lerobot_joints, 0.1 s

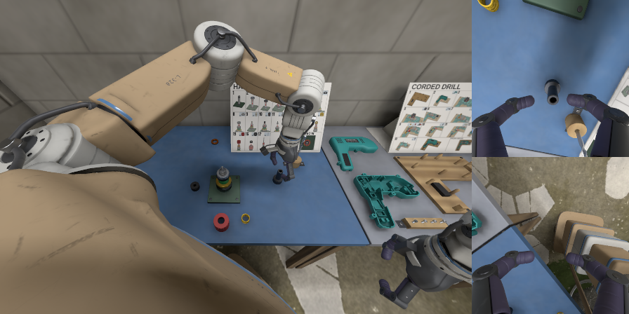R joints 112 18 -114 114 -66 11 -3, 342 -159 99, 0 0 -100, -99 -12 0, 46, tips 0 -32 130, 0 31 131. L joints 105 13 -117 81 -69 17 37, 444 177 76, -1 0 -100, 50 86 0, 47, tips 0 32 130, 0 -31 131. Torso joints 524. Base. Head 43 48. Camera 80 53 542, 49 46 -74, 68 -74 0
{"right_j1.pos": 112.0, "right_j2.pos": 17.5, "right_j3.pos": -114.2, "right_j4.pos": 113.9, "right_j5.pos": -66.0, "right_j6.pos": 11.3, "right_j7.pos": -2.5, "right_grip.pos": 36, "right_thumb_x.pos": 0.0, "right_thumb_y.pos": -31.5, "right_thumb_z.pos": 129.7, "right_index_x.pos": 0.0, "right_index_y.pos": 30.8, "right_index_z.pos": 130.5, "left_j1.pos": 104.6, "left_j2.pos": 12.8, "left_j3.pos": -117.1, "left_j4.pos": 80.6, "left_j5.pos": -68.6, "left_j6.pos": 17.3, "left_j7.pos": 37.5, "left_grip.pos": 37, "left_thumb_x.pos": 0.0, "left_thumb_y.pos": 32.3, "left_thumb_z.pos": 129.8, "left_index_x.pos": 0.0, "left_index_y.pos": -31.1, "left_index_z.pos": 130.6, "t1.pos": 523.9, "forward.pos": 0.0, "left.pos": 0.0, "turn_left.pos": 0.0, "pan.pos": 42.7, "tilt.pos": 47.7}

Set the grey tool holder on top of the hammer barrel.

{"right_j1.pos": 112.0, "right_j2.pos": 17.6, "right_j3.pos": -114.2, "right_j4.pos": 114.0, "right_j5.pos": -66.0, "right_j6.pos": 11.3, "right_j7.pos": -2.5, "right_grip.pos": 36, "right_thumb_x.pos": 0.0, "right_thumb_y.pos": -31.4, "right_thumb_z.pos": 129.8, "right_index_x.pos": 0.0, "right_index_y.pos": 30.9, "right_index_z.pos": 130.4, "left_j1.pos": 103.2, "left_j2.pos": 10.9, "left_j3.pos": -117.1, "left_j4.pos": 75.9, "left_j5.pos": -68.8, "left_j6.pos": 17.4, "left_j7.pos": 40.1, "left_grip.pos": 37, "left_thumb_x.pos": 0.0, "left_thumb_y.pos": 32.4, "left_thumb_z.pos": 129.7, "left_index_x.pos": 0.0, "left_index_y.pos": -31.2, "left_index_z.pos": 130.5, "t1.pos": 523.9, "forward.pos": 0.0, "left.pos": -0.1, "turn_left.pos": 0.0, "pan.pos": 42.5, "tilt.pos": 47.7}
